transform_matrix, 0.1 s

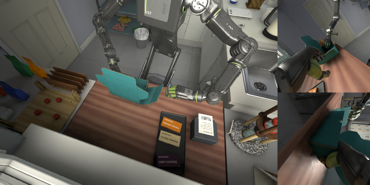R 470 -100 29, 76 0 -65, -5 100 -6, 4, tips 15 37 123, 20 56 123, 4 56 124, -13 56 122, -28 57 109. L 387 292 103, 8 -52 -85, -13 84 -53, 46, tips 15 -16 125, 21 -78 125, 4 -78 125, -13 -78 121, -27 -80 109. Base. Camera 851 352 770, -47 -30 -83, -53 85 -1
right matrix: -0.647 -0.054 0.761 0.470 -0.082 0.997 0.001 -0.100 -0.758 -0.062 -0.649 0.029; gripper: 0.004; thumb: 0.015 0.037 0.123; index: 0.020 0.056 0.123; middle: 0.004 0.056 0.124; ring: -0.013 0.056 0.122; little: -0.028 0.057 0.109
left matrix: -0.989 -0.129 0.077 0.387 -0.150 0.838 -0.524 0.292 0.003 -0.530 -0.848 0.103; gripper: 0.046; thumb: 0.015 -0.016 0.125; index: 0.021 -0.078 0.125; middle: 0.004 -0.078 0.125; ring: -0.013 -0.078 0.121; little: -0.027 -0.080 0.109
base: 0.000 0.000 0.000

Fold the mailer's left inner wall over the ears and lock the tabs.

right matrix: -0.632 -0.050 0.773 0.469 -0.079 0.997 0.000 -0.101 -0.771 -0.061 -0.634 0.024; gripper: 0.000; thumb: 0.018 0.067 0.108; index: 0.020 0.043 0.118; middle: 0.004 0.050 0.121; ring: -0.012 0.049 0.119
left matrix: -0.989 -0.129 0.076 0.386 -0.150 0.839 -0.523 0.288 0.004 -0.529 -0.849 0.077; gripper: 0.047; thumb: 0.015 -0.016 0.124
